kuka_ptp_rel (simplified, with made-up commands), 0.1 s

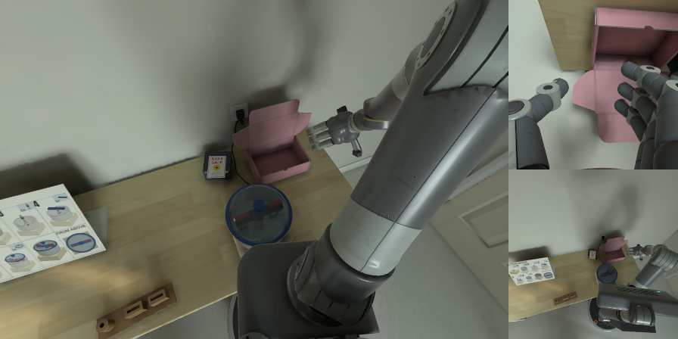R joints 31 19 2 125 -113 -32 0, 562 -153 251, 48 20 -86, -32 95 4, 70, tips 0 -47 176, 30 46 178, 0 46 178, -30 45 178. Torso joints 885. Base. Head -4 57. Camera 9 152 901, 54 -4 -84, -7 -100 0

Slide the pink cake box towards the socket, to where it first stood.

PTP_REL {A1 -0.03, A2 -0.05, A3 -0.02, A4 0.02, A5 -0.03, A6 -0.02, A7 0.06}
GRIP(70.8)
